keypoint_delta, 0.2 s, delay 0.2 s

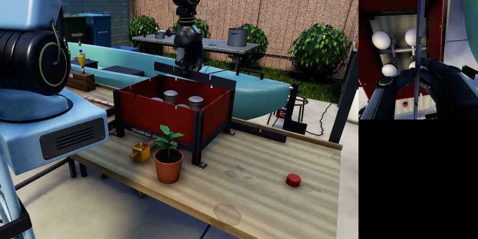R 45 258 1047, 8 99 9, 62 -12 78, 1, tips 0 -13 175, 30 11 177, 0 11 178, -30 11 178. Base. Camera 544, 1 42 91, 100 -3 0

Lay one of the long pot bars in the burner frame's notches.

R475519524501499506493500501t500527485i500486494m500485493r500484493 B500500500
